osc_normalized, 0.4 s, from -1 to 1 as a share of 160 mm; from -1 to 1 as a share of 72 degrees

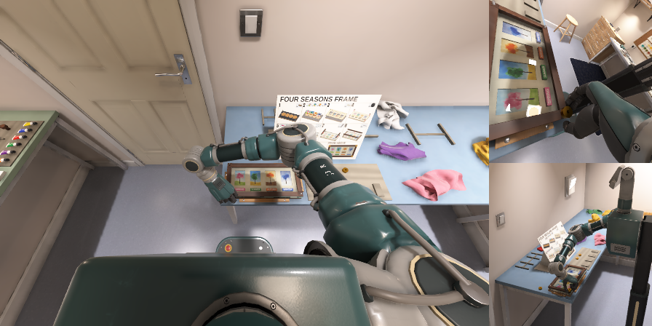R 323 72 831, -1 0 -100, -64 -77 0, 31, tips 10 24 124, 24 71 125, 6 69 125, -10 40 64, -22 39 58. Base. Head 0 62. Camera 117 0 1496, 47 0 -88, 0 -100 0

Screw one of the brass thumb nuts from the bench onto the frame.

[0.004, -0.003, -0.002, 0.004, -0.002, -0.002, 0.49, 0.016, 0.024, 0.000, -0.002, 0.002, 0.003, 0.000, -0.026, 0.000, 0.000, -0.001, 0.013, 0.005, 0.000, 0.012, -0.001, 0.001, -0.001, 0.000, 0.000]
